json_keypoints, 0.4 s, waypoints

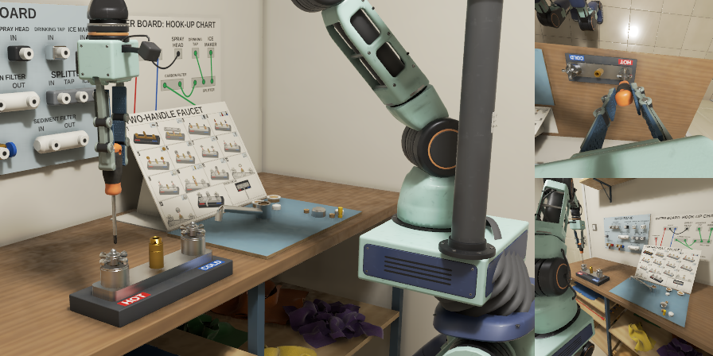R 410 435 269, 0 0 -100, -35 94 0, 31. Base. Camera -403 1182 467, 55 -81 -21, -82 -57 1
{"arm": {"points": [409.4, 434.8, 388.7, 418.7, 410.8, 268.8, 400.9, 458.7, 268.7]}, "base": [0.0, 0.0, 0.000]}

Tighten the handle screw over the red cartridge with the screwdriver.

{"arm": {"points": [406.5, 435.3, 388.7, 410.7, 425.6, 268.7, 403.7, 444.3, 268.6]}, "base": [-0.2, -0.2, 0.000]}
